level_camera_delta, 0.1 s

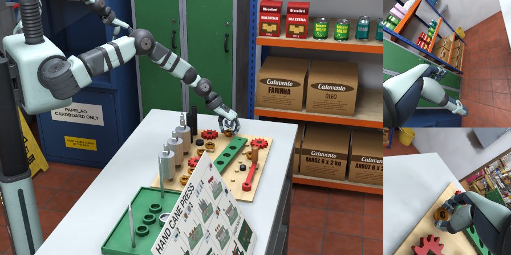R 116 981 1819, 0 100 1, 96 0 -29, 29, tips 13 18 104, 20 59 106, 5 59 105, -8 34 48. L -314 767 2250, 0 100 0, -87 0 -50, 81, tips 13 10 103, 18 -89 104, 3 -89 105, -11 -90 102. Base. Camera 1013, -1 47 88, 100 3 0

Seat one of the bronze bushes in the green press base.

R500492499500500500485t502518496i499490498m500492498r500500499 L500500500 B500500500
